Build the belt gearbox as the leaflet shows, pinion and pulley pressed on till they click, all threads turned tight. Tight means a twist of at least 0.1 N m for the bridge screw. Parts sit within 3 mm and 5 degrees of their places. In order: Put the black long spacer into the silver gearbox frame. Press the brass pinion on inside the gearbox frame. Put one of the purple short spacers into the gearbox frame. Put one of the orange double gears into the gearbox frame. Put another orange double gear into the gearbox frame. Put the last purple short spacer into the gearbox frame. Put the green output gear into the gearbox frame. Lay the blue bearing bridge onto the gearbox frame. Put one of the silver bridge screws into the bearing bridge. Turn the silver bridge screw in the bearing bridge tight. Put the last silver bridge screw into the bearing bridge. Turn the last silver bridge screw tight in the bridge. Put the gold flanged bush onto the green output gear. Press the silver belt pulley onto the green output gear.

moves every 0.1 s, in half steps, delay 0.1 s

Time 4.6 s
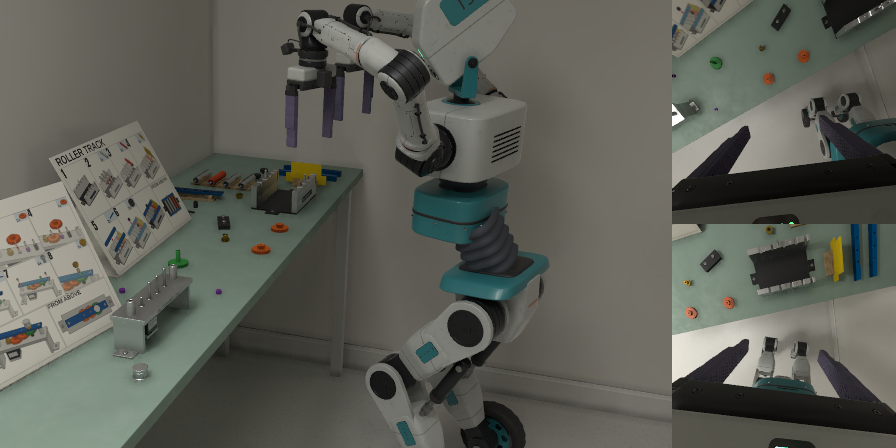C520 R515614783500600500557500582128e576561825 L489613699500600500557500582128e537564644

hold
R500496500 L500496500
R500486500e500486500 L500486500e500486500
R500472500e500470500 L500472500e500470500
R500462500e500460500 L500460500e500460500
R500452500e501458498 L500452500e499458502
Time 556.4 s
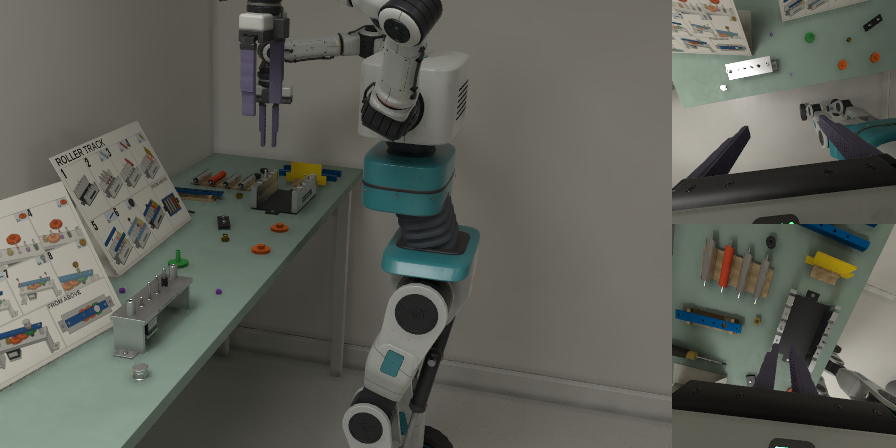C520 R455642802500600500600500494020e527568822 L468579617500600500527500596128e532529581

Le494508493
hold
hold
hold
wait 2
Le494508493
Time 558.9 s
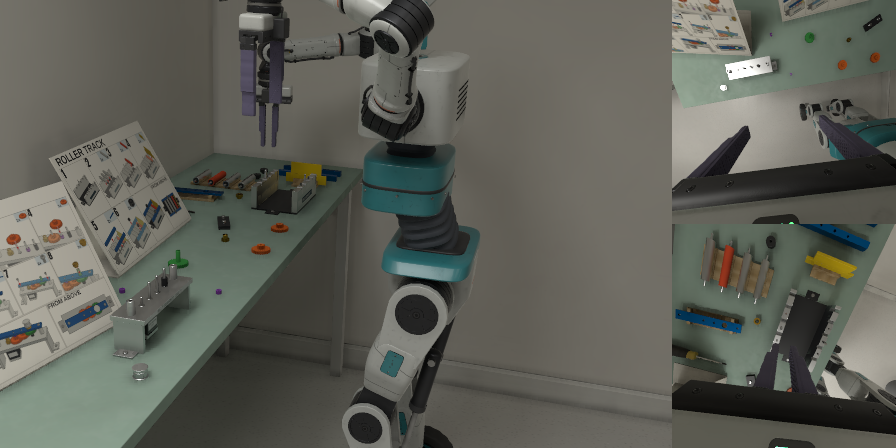C520 R455642802500600500600500494020e527568822 L469579618500600500527500596128e529533578

Le493508495
hold
hold
hold
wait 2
Le511486511
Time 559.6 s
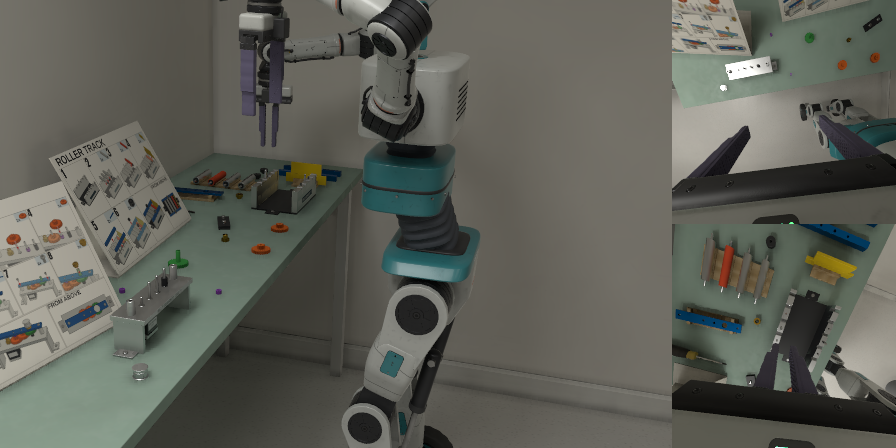C520 R455642802500600500600500494020e528568822 L469579618500600500527500596128e528534577

Le524470522
Le525472525
hold
hold
hold
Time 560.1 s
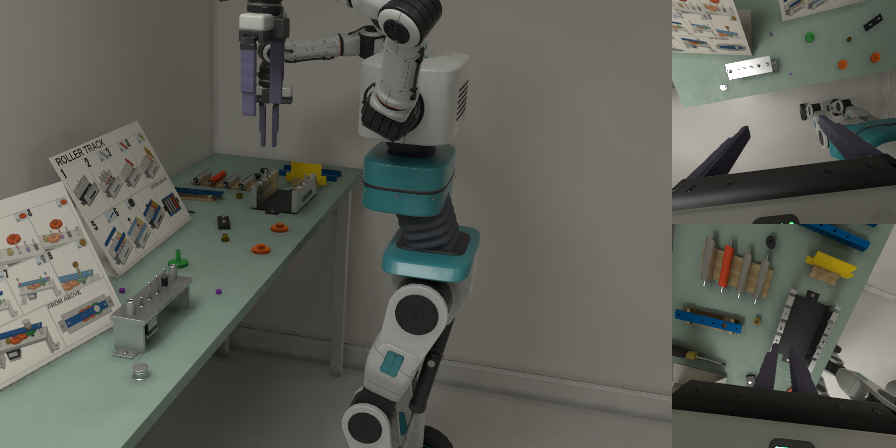C520 R455643802500600500600500494020e528569822 L469579618500600500527500596128e532530581

hold
hold
hold
hold
Le494506493
hold
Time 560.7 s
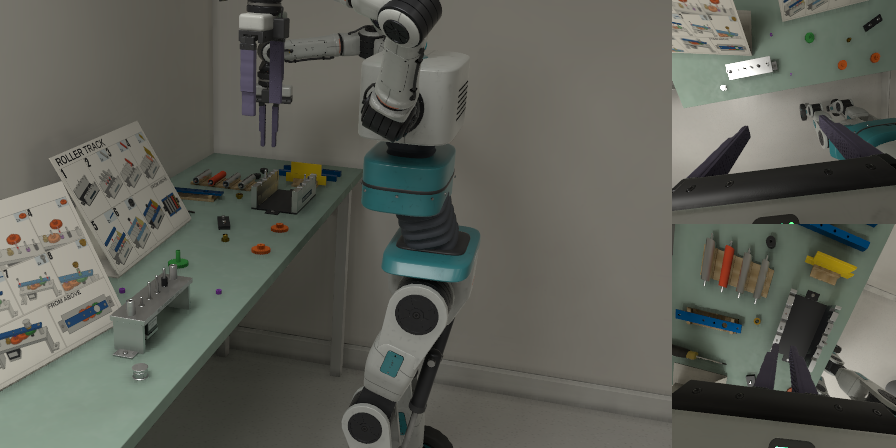C520 R455642802500600500600500494020e527568822 L468579618500600500527500596128e532530581

hold
hold
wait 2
Le494506493
hold
hold
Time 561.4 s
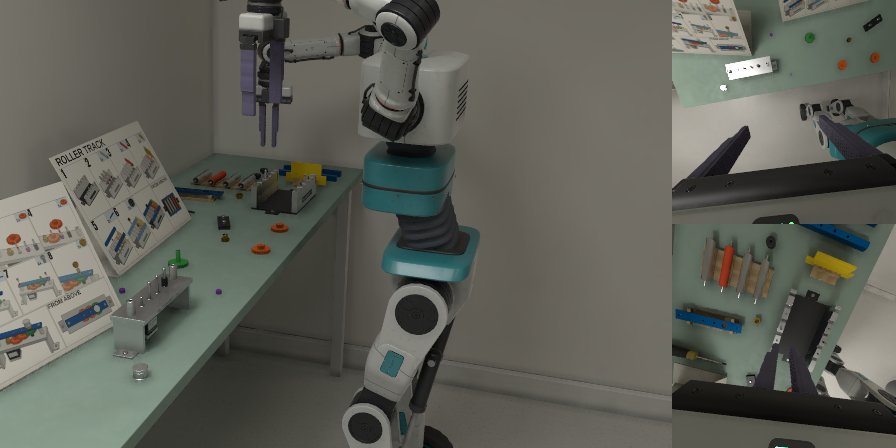C520 R455642802500600500600500494020e527568822 L469578618500600500527500596128e531531580

hold
hold
Le495506496
hold
Le493508495
hold
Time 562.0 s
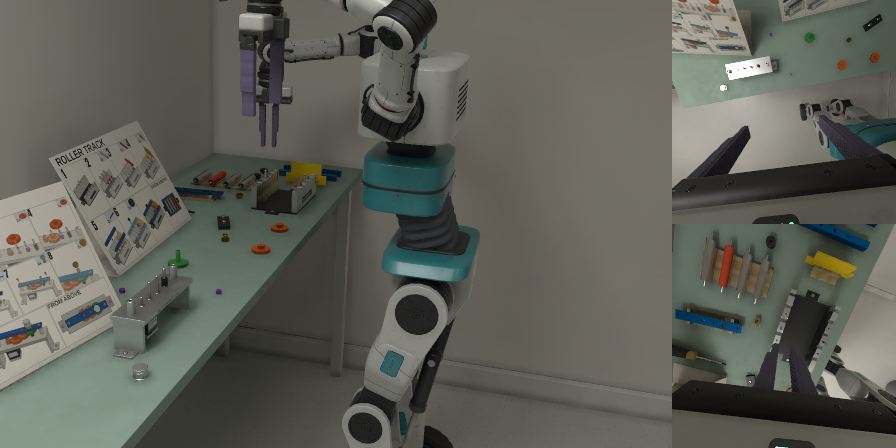C520 R455643802500600500600500494020e527568822 L468579617500600500527500596128e530532579

hold
hold
hold
Le495504496
hold
hold
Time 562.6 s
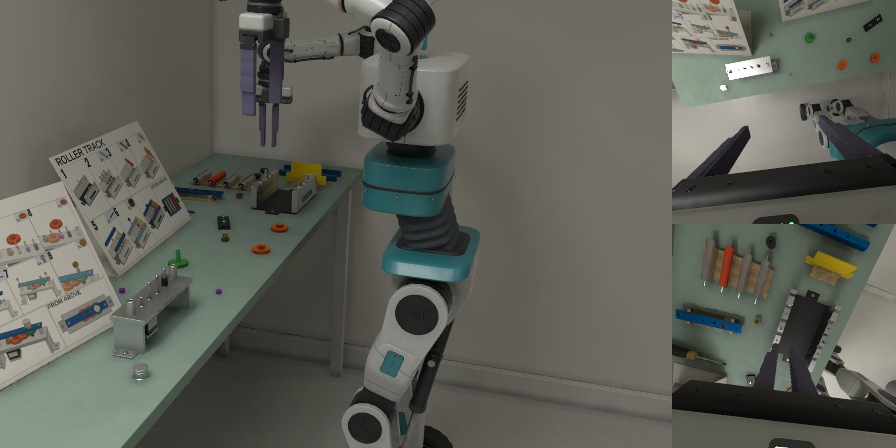C520 R455642802500600500600500494020e528568822 L469578618500600500527500596128e529533578

hold
hold
hold
Le494508493
hold
hold
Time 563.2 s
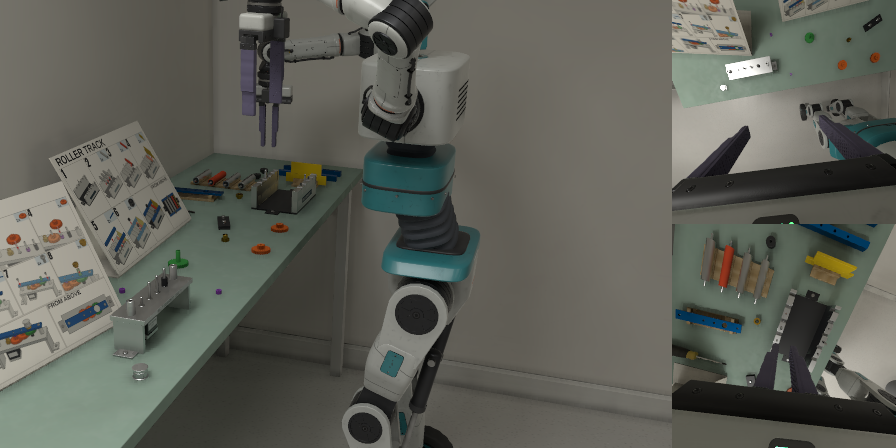C520 R455642802500600500600500494020e527568822 L469578618500600500527500596128e528534578

hold
hold
Le505494504
Le516480515
Le525472525
Le522476521
